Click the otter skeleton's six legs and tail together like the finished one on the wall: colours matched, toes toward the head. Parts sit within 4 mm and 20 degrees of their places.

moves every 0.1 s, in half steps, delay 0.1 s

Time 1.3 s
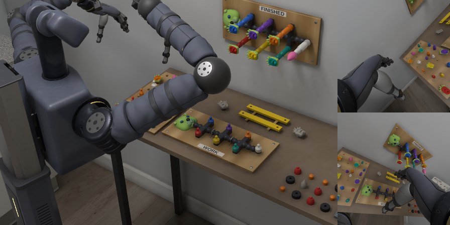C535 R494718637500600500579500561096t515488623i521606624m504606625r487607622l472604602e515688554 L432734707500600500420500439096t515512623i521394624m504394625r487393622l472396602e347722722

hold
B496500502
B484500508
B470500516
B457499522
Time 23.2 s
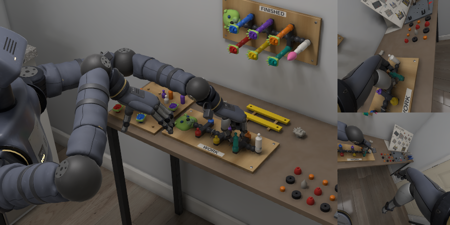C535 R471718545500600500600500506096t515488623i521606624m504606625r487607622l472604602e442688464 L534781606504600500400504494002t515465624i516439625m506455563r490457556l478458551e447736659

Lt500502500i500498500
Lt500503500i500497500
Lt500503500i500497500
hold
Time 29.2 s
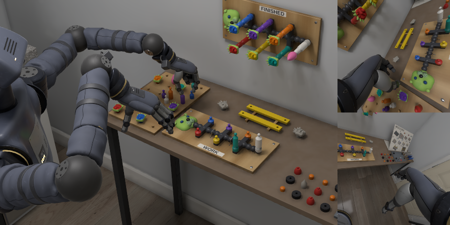C535 R471718545500600500600500506096t515488623i521606624m504606625r487607622l472604602e442688464 L494771669500600500403500475015t515474624i515431626m506457574r490459566l479461560e397731697

L445508587500492500500
L450512579500494500500
L460518566500494500500
L472526544
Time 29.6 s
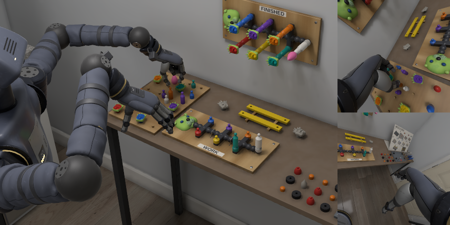C535 R471718545500600500600500506096t515488623i521606624m504606625r487607622l472604602e442688464 L483774686501600499405501470015t515474624i515431626m506457574r490459566l479461560e381729700

L483528525500496502500
L493518510
hold
hold
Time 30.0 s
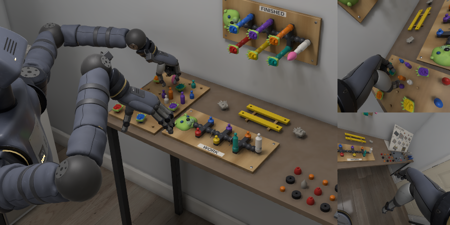C535 R471718545500600500600500506096t515488623i521606624m504606625r487607622l472604602e442688464 L481778689500600499405500469015t515474624i515431626m506457574r490459566l479461560e379729700

L500500500
L502504500
L502522498502500500500
L502540498
L500544498
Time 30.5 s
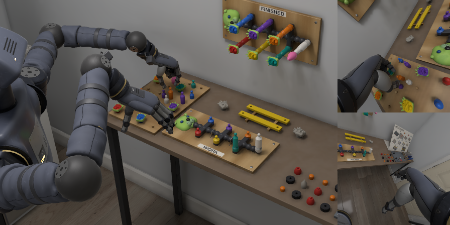C535 R471718545500600500600500506096t515488623i521606624m504606625r487607622l472604602e442688464 L482783689500600500405500469015t515474624i515431626m506457574r490459566l479461560e379730700

L500540500t500496500i500505500
L500528500t500495500
L500514500t500495500i500505500
Lt500495500i500506500
